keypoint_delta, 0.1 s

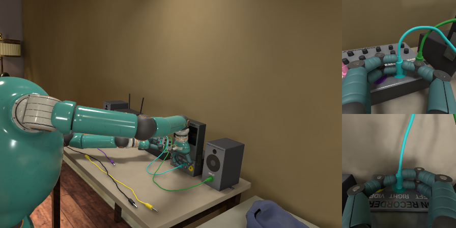R 100 522 1172, 10 99 10, -72 0 69, 6, tips 0 -11 128, 12 11 129, -12 11 130. L -9 483 1374, 89 15 44, 43 9 -90, 5, tips 0 12 129, 12 -10 130, -12 -10 131. Base. Camera 554, 2 22 98, 100 -9 0

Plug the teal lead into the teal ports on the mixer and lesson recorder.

R500498500496500504504500496t500502499i500499500m500498499 L497500499498500504502501495t500497497i500501498m500502497 B500500500
